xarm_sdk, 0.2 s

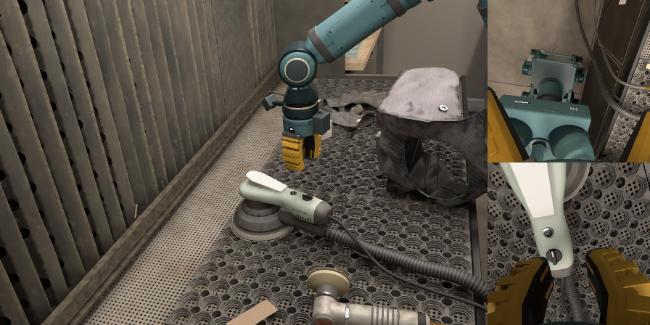R 113 -627 192, 1 0 -100, -95 31 -1, 31. L 462 -53 386, 0 0 -100, 0 -100 0, 87. Camera 934 -398 659, -81 -35 -48, -34 93 -11
right.set_servo_cartesian([113.2, -626.6, 192.4, -179.6, 0.0, -108.2])
right.set_gripper_position(303)
left.set_servo_cartesian([461.8, -53.4, 385.5, -180.0, 0.0, 0.0])
left.set_gripper_position(848)

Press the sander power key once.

right.set_servo_cartesian([111.2, -604.0, 225.8, -180.3, 0.2, -108.2])
right.set_gripper_position(589)
